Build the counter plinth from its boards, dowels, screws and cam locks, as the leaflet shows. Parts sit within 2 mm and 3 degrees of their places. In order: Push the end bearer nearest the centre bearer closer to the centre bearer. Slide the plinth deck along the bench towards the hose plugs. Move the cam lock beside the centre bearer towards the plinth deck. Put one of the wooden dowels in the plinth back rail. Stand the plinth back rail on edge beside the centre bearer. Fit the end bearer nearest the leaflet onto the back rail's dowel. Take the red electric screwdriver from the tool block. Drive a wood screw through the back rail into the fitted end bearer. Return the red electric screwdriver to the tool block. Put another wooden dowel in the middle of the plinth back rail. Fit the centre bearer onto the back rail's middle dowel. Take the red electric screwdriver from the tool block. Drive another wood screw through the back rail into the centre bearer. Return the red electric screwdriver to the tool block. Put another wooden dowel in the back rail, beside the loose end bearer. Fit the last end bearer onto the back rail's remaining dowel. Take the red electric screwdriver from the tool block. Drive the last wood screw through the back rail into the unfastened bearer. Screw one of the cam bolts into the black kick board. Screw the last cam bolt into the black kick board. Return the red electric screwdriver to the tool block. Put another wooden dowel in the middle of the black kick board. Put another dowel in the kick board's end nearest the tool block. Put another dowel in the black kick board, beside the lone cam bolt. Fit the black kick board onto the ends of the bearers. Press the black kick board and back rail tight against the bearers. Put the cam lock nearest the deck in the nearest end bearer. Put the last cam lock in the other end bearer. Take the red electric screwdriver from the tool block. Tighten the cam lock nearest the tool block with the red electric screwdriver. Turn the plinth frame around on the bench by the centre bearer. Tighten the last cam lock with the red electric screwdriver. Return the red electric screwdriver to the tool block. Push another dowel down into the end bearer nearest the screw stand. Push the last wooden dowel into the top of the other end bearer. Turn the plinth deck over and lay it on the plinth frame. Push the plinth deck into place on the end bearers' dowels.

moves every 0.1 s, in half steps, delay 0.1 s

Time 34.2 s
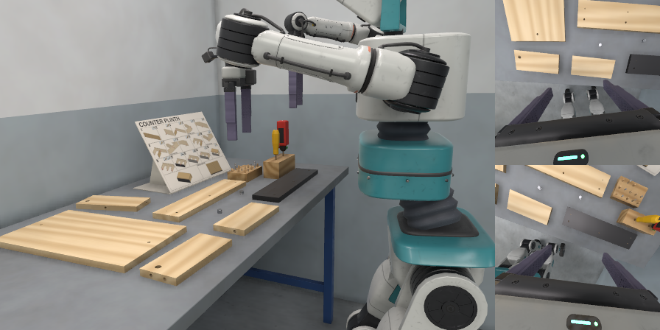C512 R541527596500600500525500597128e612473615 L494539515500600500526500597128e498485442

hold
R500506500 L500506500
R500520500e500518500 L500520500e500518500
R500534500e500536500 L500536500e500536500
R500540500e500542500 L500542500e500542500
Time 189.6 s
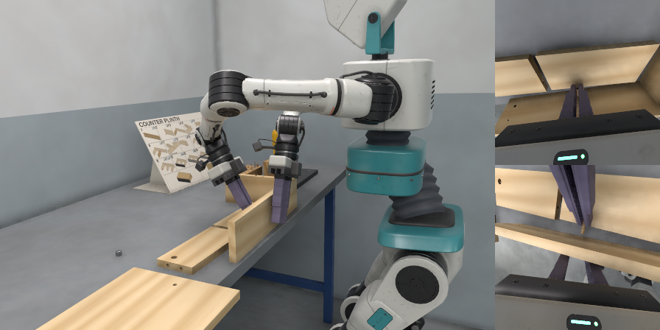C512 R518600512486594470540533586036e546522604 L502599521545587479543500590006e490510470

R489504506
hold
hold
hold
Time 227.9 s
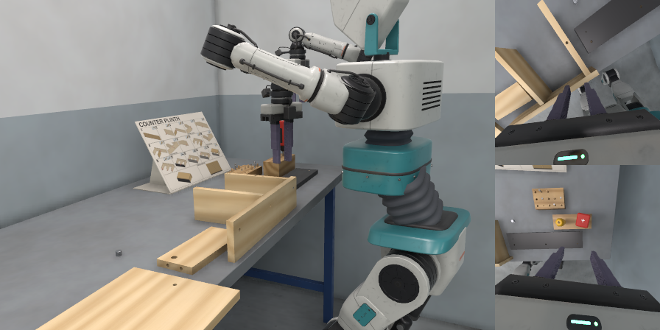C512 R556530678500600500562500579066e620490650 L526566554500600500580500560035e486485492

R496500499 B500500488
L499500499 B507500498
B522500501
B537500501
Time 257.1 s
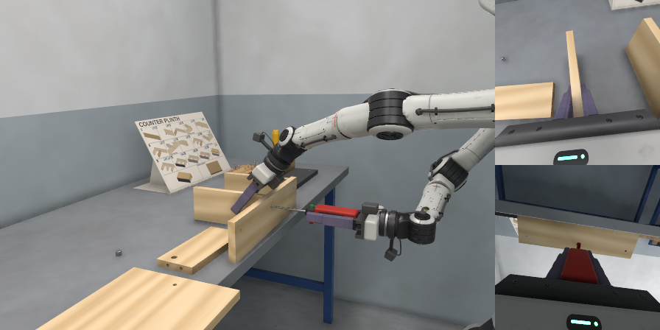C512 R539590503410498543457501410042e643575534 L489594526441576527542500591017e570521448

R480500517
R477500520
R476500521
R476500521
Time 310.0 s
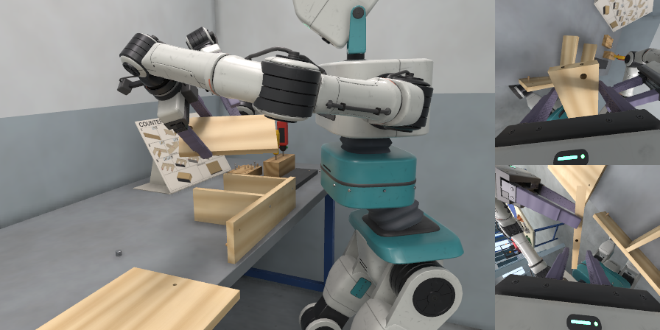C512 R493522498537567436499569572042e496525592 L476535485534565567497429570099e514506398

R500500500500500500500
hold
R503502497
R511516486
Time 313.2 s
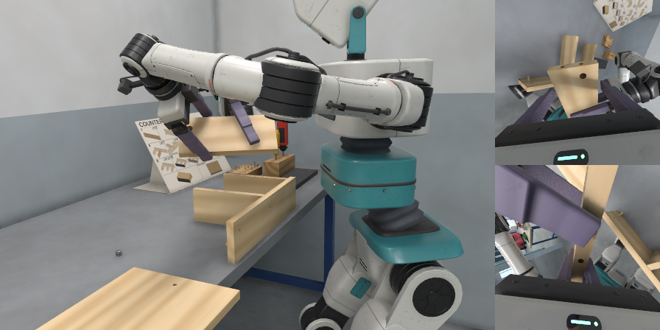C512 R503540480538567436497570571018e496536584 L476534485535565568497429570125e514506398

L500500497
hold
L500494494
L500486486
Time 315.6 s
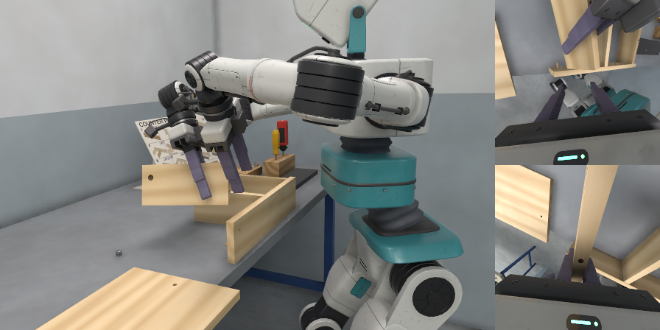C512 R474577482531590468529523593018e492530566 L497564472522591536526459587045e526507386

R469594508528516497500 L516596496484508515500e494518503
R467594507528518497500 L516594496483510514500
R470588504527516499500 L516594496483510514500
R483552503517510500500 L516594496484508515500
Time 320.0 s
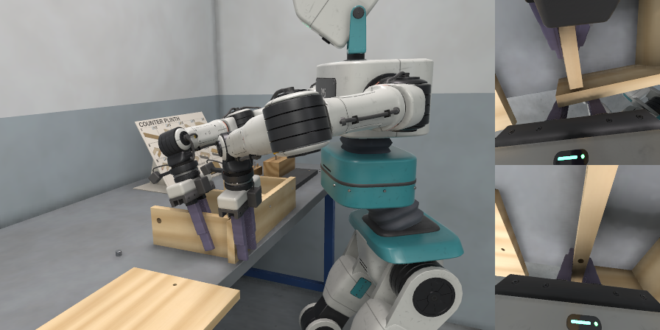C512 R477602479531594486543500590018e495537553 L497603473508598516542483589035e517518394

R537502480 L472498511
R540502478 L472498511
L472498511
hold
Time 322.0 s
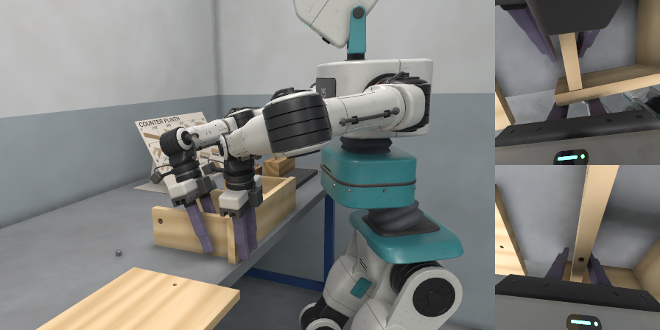C512 R478601479531594486542499591044e495536553 L498603473507599516542483589035e517518394

R500458500 L516500493
R499448501 L520500492
R499452501 L517500492
R500472500 L510500496
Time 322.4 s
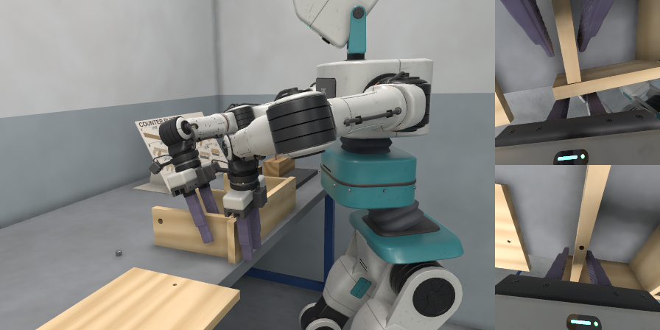C512 R478594479531594486542500591044e494533553 L501603472507599516542483589035e519518392

L504500499
hold
hold
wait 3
R500502500
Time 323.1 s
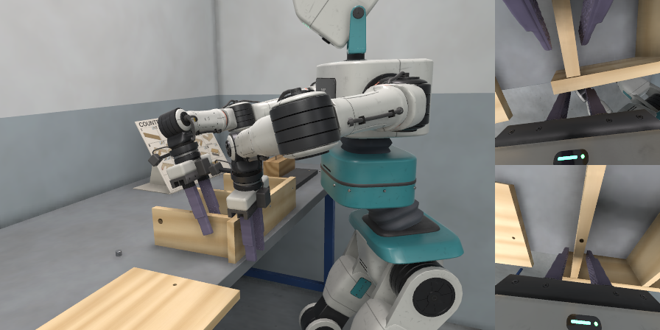C512 R478590479531594486542499591044e494531553 L502603471507599516542483589035e520518391

hold
hold
hold
R500462500 L500464500
R500424503 L500428500
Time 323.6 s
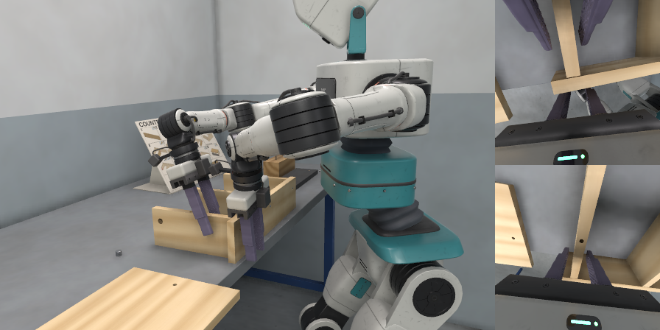C512 R478591479531594486542499591044e494531553 L502603471507599516542483589035e520518391

R503412517501500501500 L500414500e509454492
R506424537503500503500 L499416499e509452494
R508444568503502506500 L493422496499496499500
R512462592504502507500e495472598 L487430490499490499530
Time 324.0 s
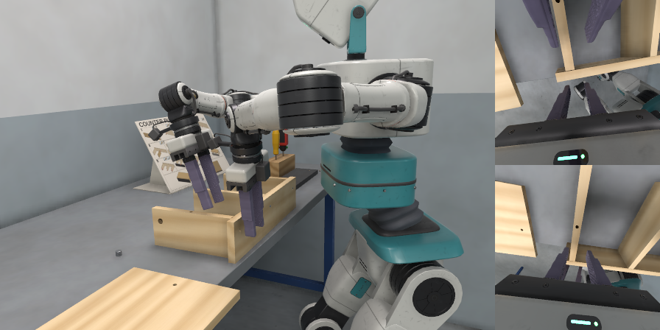C512 R479572484529595487542499591044e491522562 L502584471507599516541483589035e522507390

R515472603506502509500e502472605 L479444482499478499500
R515474603506500509500e511478602 L472460474497468497500
R515474603506500509500e519466599 L465470470497466497500e507492499
R515472603506502509500e525462596 L462472470497466497500e511492492
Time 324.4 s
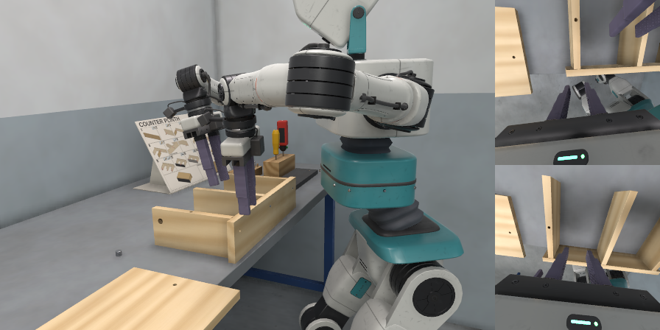C512 R481566504522597489543500590044e492518579 L498573467506599515527484595039e524504388

R517472605506502509500 L463472469496464499500e510484496
R515474606507500507500e539470588 L463470469496464499500
R514472605506500506500e548464588 L463470469496464499500
R514472602504502507500e552474581 L463472469496464499500
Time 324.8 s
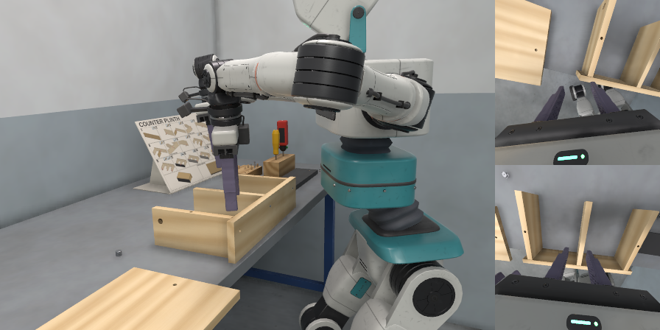C512 R484560527515599493544500590044e499511601 L490567460503599514500486599065e527501387

R515472603506502509500 L463472469496464499500
R515472603506500509500 L463472469497464497500
R515472603506500509500e568484568 L462470467496464499500
R515472603507502507500e573476563 L463470469496464499500
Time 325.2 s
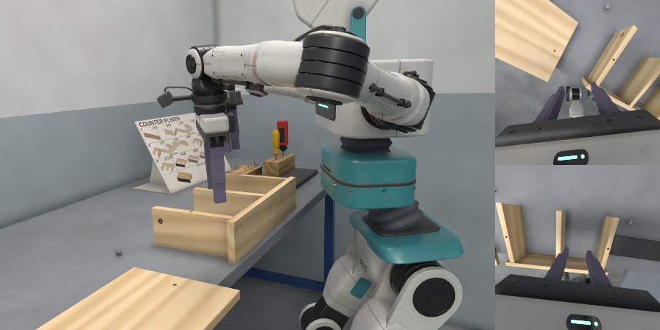C512 R487554550508600495545501589044e512507619 L482560453502599513473488595065e528499386

R515472603506502509500 L463472469496466499500
R512474595506500509500 L462470467496464499500
R507484561 L451462459496452499500
R501494521 L441454449494442497500
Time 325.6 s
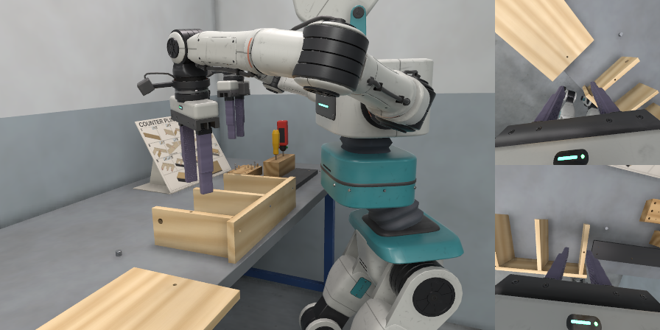C512 R491547574500600499546501589044e530506633 L472552445500600510443492582065e527495388

R499500501503500500500 L437450445494438497500
L437448445494438497500
L437448445493438499500
L437448445492438497500e473468547
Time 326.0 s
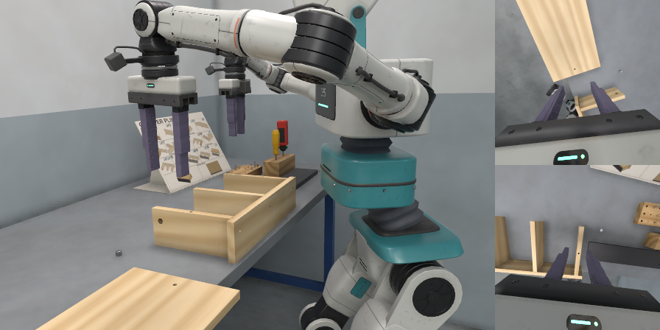C512 R491547575500600500545500589044e530506633 L460543434499600506415496552065e524491393

L435450443492438497500e469468556
R500500500 L439452447493442499500
L463470469494464500500
L487490490499488501500
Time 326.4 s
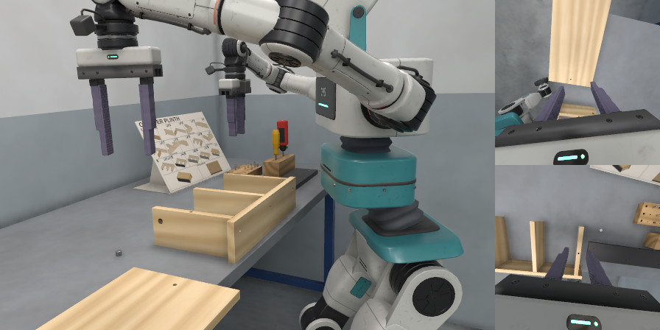C512 R491547575500600500545500589044e530505633 L445530421501600501400501505065e515485407

hold
hold
hold
hold
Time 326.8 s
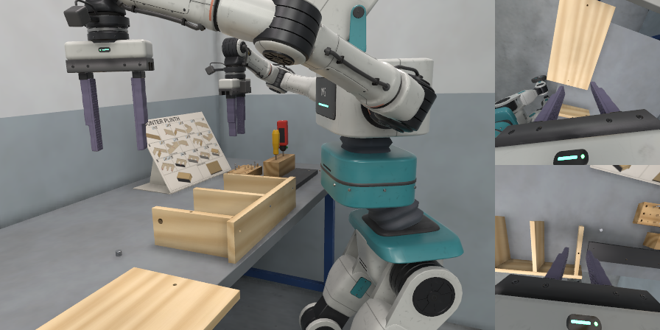C512 R491547574500600500545500589044e530505633 L445530421500600501400500503065e515485407

hold
L500502500
hold
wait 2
B500500498
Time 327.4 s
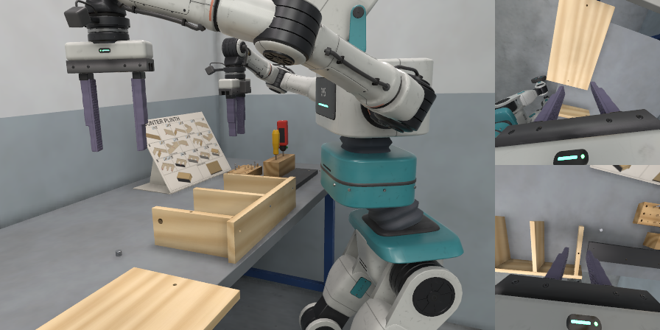C512 R491547575500600500545500589044e530505633 L445530421500600501400500503065e515485406

B500500494
B500500488
B500500481
B500500474
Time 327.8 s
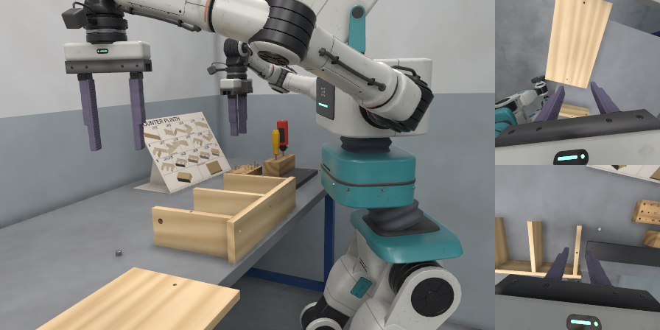C512 R493547578500600500549500587044e534505635 L442530426500600501400500507065e512485409

L499500501 B500500468
R501500501500502500500 B500500462
L500500503 B500500457
B500500451
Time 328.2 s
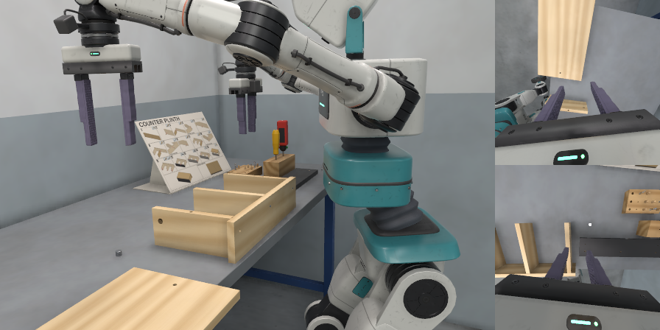C512 R500547586500600500557500582044e545505638 L435530440500600501401500516065e504485415

B500500446
L499498501 B500500441
B500500437
R501500501 B500500432
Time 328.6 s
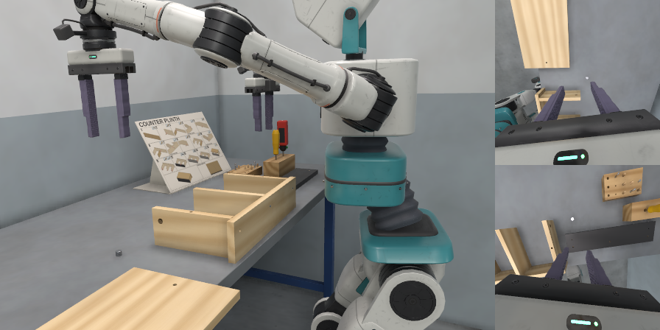C512 R515547599500600500571500571044e567505643 L425530467500600501405500533065e490485430

B500500429
B500500426
B500500423
L501500501 B500500420
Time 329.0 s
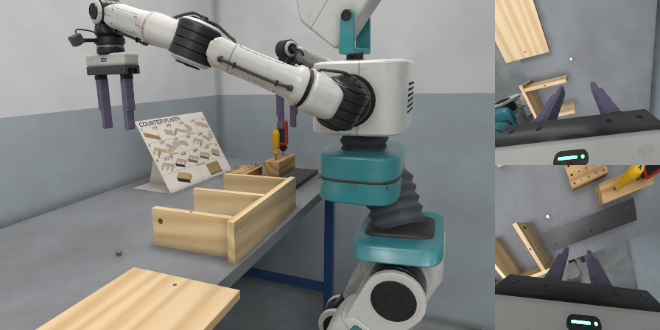C512 R541547614500600500586500551044e605505642 L420530508501600500417500555065e473485459

B500500419
B500500418
B500500417
L499500501 B500500416
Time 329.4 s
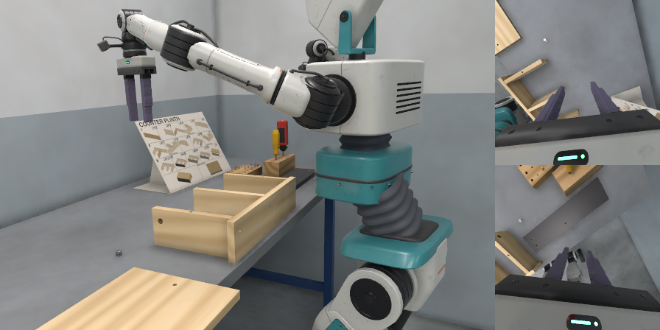C512 R566547621500600500595500531044e631505636 L425530544501600500431500572065e466485481

B500500416
L500500500 B500500417
B500500419
B500500421
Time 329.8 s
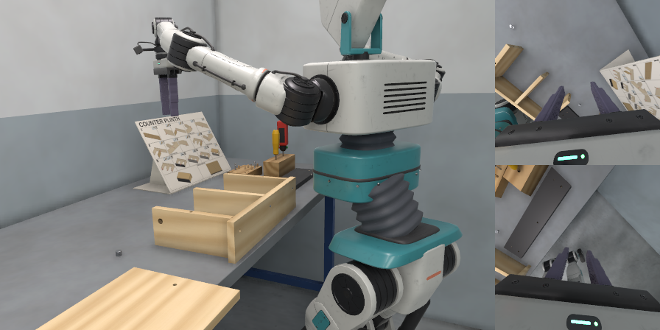C512 R595547622500600500600500505044e662505620 L440530584501600500452500588065e463485512

B500500423
B500500426
B500500429
B500500433
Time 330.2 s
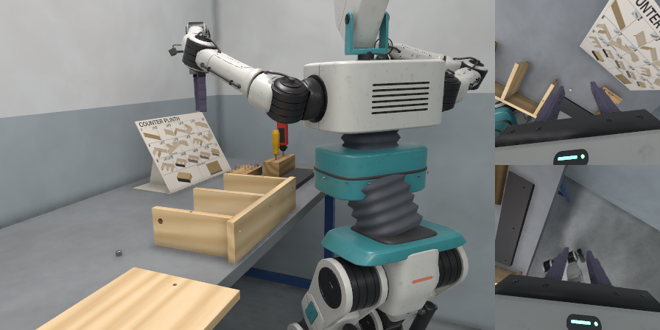C512 R625547615500600500598500479044e692505592 L464530618501600500476500597065e470485547

L499500499 B500500437
B500500441
B500500446
B500500451
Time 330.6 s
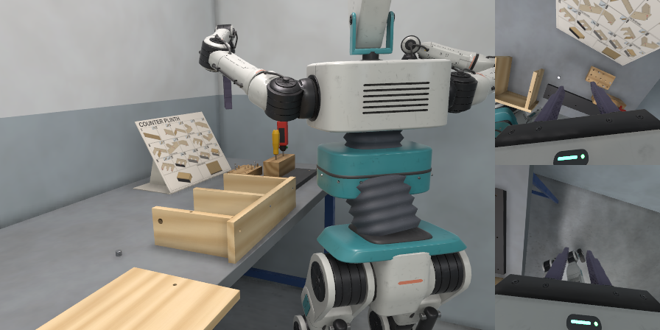C512 R642547607500600500593500464044e703505576 L484530636501600500492500600065e477485563

B500500457
R499500501 B500500463
L499500499 B500500469
B500500475
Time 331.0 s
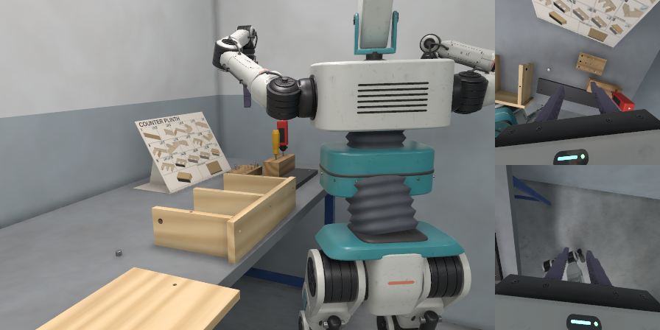C512 R654547599500600500588500452044e711505560 L502530648500600500505500600065e485485577

L497500500 B500500481
B500500488
R499500501 L497500500 B500500494
B506500498
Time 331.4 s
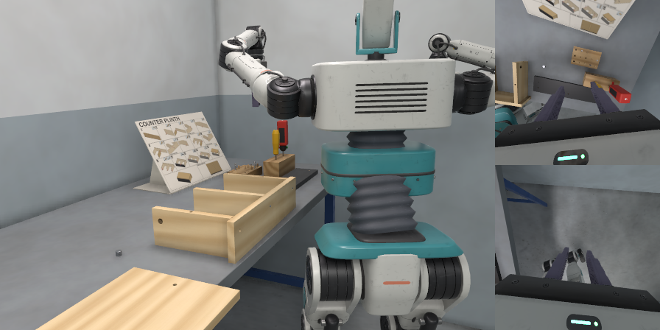C512 R659547595500600500585500448044e714505552 L509530652501600500510500599065e489485583

B520500500
B535500500
B545500500
B547500500
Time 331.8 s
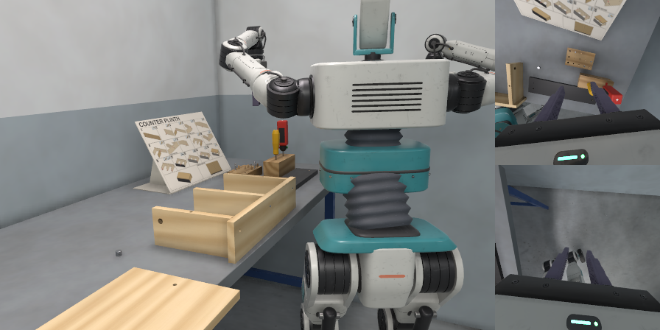C512 R659547606500600500585500447044e714505559 L509530662501600500510500599065e489485591

B541500500
B527500500
B510500498
B500500487
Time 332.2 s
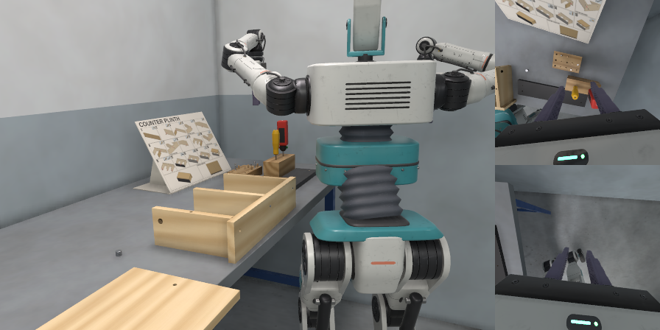C512 R659547622500600499585499447044e714505577 L509531679501600499510500599065e490485608

B497500470
R501500499 L504500501 B499500458
R503502500 B500500456
B500500466
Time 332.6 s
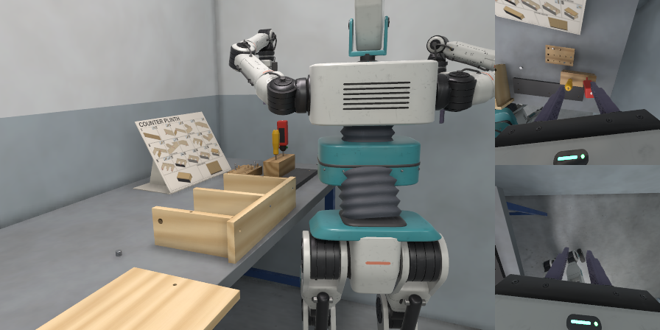C512 R667547613500600500580500440044e718505567 L524530684501600500520500598065e496485615

B500500483
R496498501 L496500499
R497500503
hold
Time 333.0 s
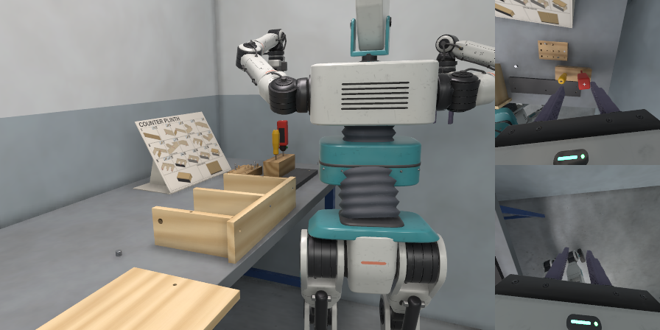C512 R671547609500600500577500436044e720505558 L530530687501600500524500597065e502485621

hold
hold
hold
L514530506500502500500
L528558509500504500500
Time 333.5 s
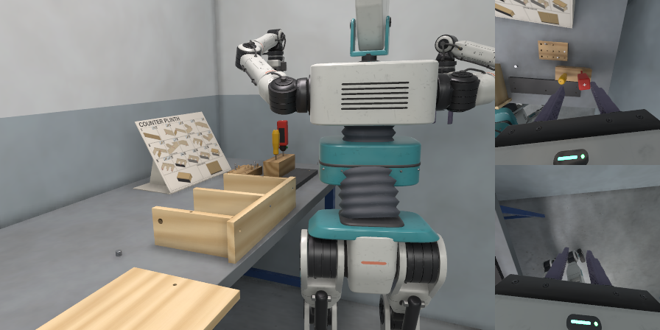C512 R671547609500600500577500436044e720505558 L530530687501600500524500597065e502485621

L535570510500504500500
L532562510500504500500
L520538506
hold
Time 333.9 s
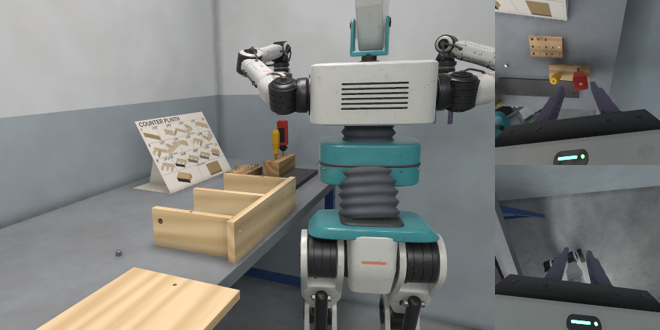C512 R671547609500600500577500436044e720505558 L537544689500600500527500596065e503491624

hold
hold
L500500500
hold
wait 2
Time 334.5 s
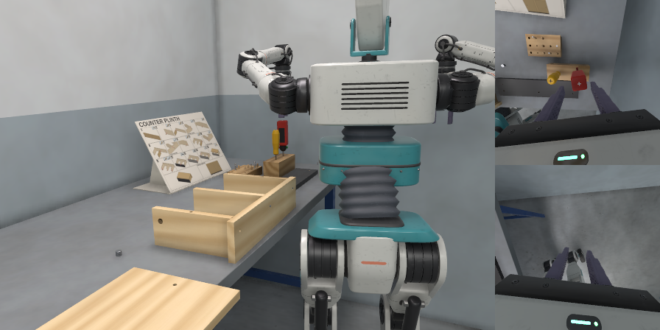C512 R671547609500600500577500436044e720505558 L538545689501600500527500596065e503491624

hold
L499532501
L497564503
L497576503
L497574503
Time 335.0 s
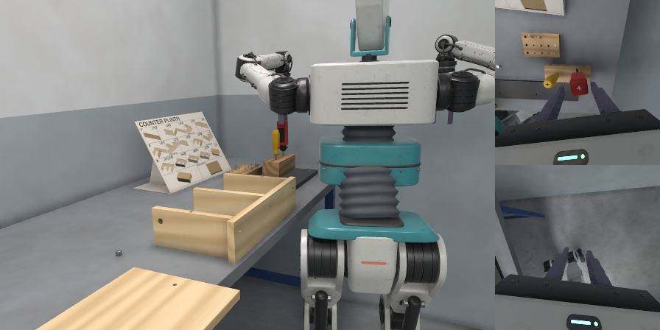C512 R671547609500600500577500436044e720505558 L537556689500600500527500596065e500496624

L499574501
L500572500
L500568500
L500562500
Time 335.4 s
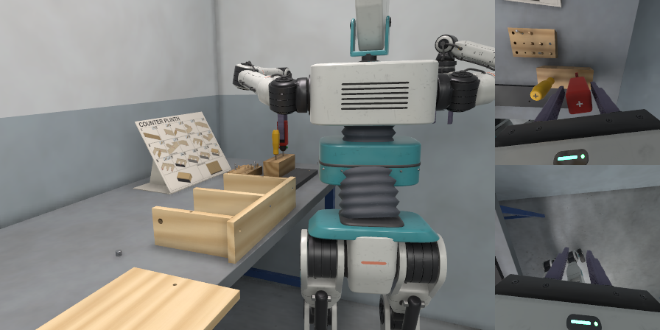C512 R671547609500600500577500436044e720505558 L537570689500600500527500596065e499501625

L500550500
L500534500e499510501
L500516500e499500499
hold
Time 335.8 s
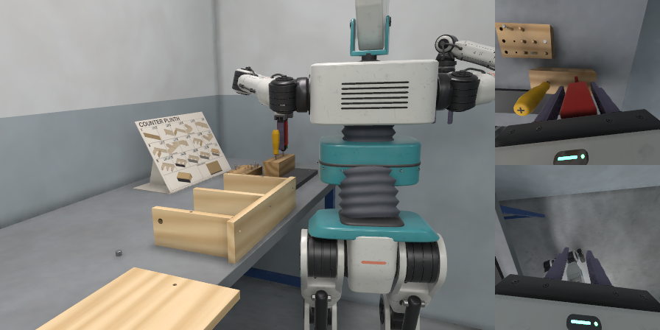C512 R671547609500600500577500436044e720505558 L537580689500600500527500596065e498506626

L500500500
L501498501500502500460
L500500500500502500460
L500500500500500500460
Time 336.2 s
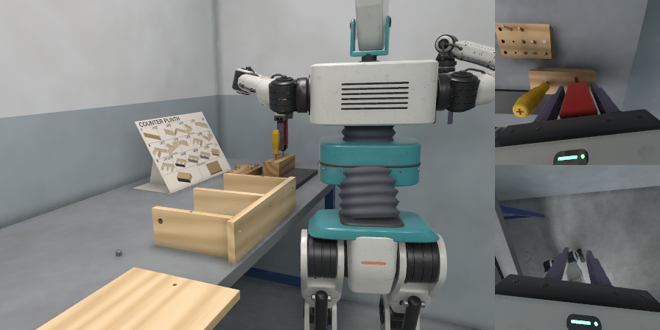C512 R671547609500600500577500436044e720505558 L537580689500600500528500596065e498506626

hold
L500500500500500500460
L500500500500500500490
L500500500500500500490
L500500500500500500490
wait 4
L500476500
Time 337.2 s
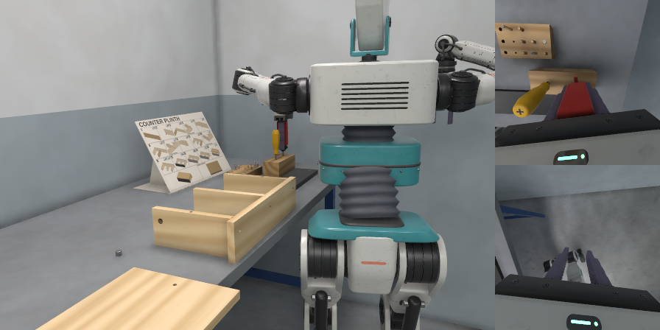C512 R671547609500600500577500436044e720505558 L537580689500600500528500596041e498506626

L500452500
L500438500
L500438500
L501440501
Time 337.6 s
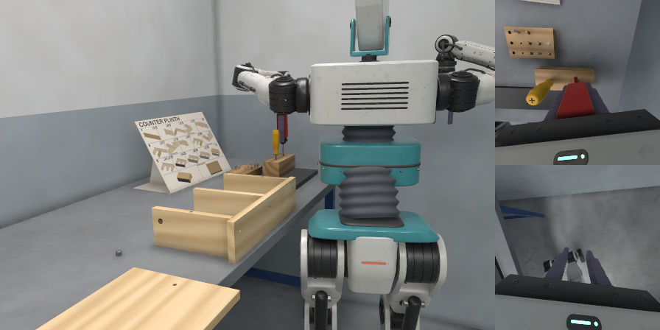C512 R671547609500600500577500436044e720505558 L537571689501600500528500596041e498502625

L499444499
L482450493500494500500
L460460489500488500500
L434480481500482500500
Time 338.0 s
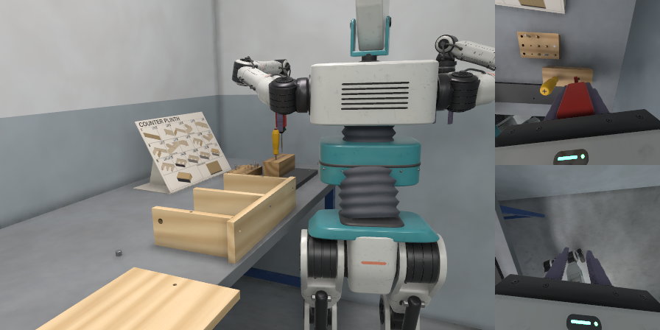C512 R671547609500600500577500436044e720505558 L535559689500600500525500597041e498498624

L415496477500478500500
L408504476500476500500
L408504476500474500500e441504463
L408506476500474500500e444500457
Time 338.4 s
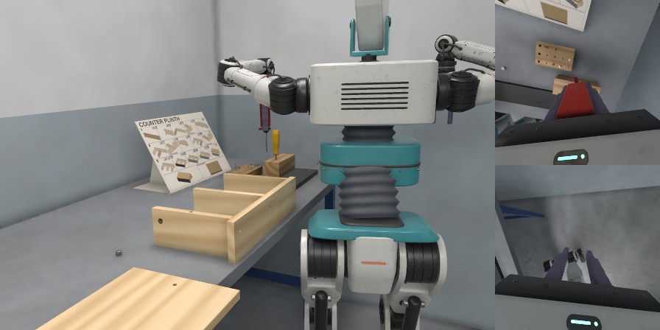C512 R671547609500600500577500436044e720505558 L516559684501600500508500600041e485498617

L415506477500478500500e452506463
L448502484500486500500
L483498494
L500496500499500501500
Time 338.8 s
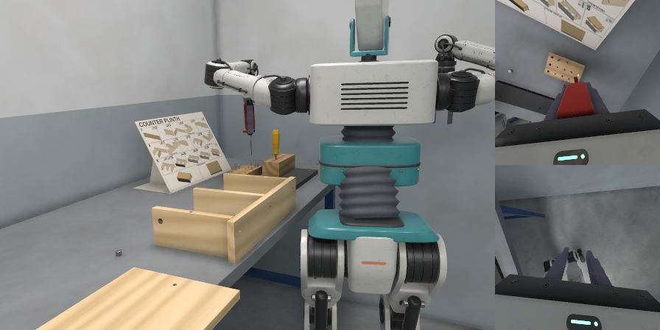C512 R671547609500600500577500436044e720505558 L502560679501600501494499600041e475499609

hold
hold
L500516503
L500534503
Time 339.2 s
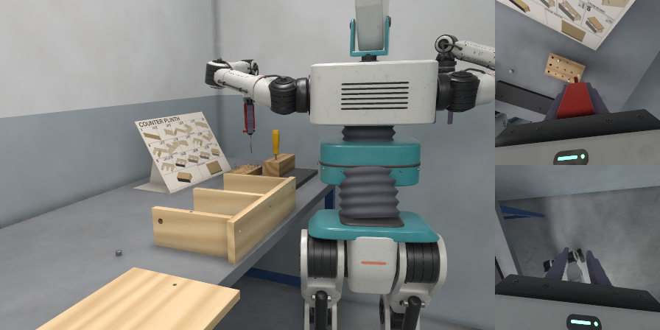C512 R671547609500600500577500436044e720505558 L502560680501600500495500600041e475499609

L499540501500498503500
L500534503
L500524503
L500512500
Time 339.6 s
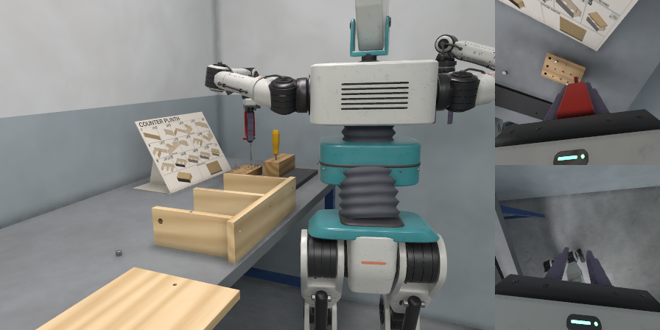C512 R671547609500600500577500436044e720505558 L502569680500600500494500600041e475502610

L499504499
L500500500
hold
hold
